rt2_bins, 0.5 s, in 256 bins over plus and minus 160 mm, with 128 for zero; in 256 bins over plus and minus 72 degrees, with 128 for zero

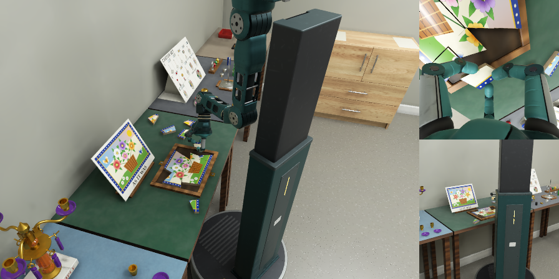R 320 19 48, 25 11 -96, 88 -43 18, 33, tips 0 -31 137, 12 7 131, -26 15 137. Base. Camera -512 751 952, 56 -55 -62, -69 -72 2

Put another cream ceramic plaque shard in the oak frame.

0 130 139 122 128 136 111 223 128 128 128 128 128 128 128 127 128 128 128 128
